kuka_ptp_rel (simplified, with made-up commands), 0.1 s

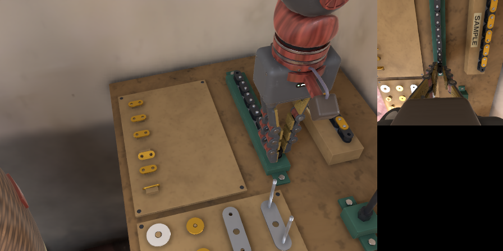R joints 21 29 33 89 1 29 -86, 557 -205 818, 0 1 -100, 90 -43 -1, 14. Torso joints 246. Base. Camera 249 -407 1281, 37 53 -76, 78 -62 -6

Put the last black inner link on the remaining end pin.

PTP_REL {A1 0.01, A2 0.20, A3 0.06, A4 -0.11, A5 0.00, A6 -0.14, A7 -0.01}
GRIP(9.9)
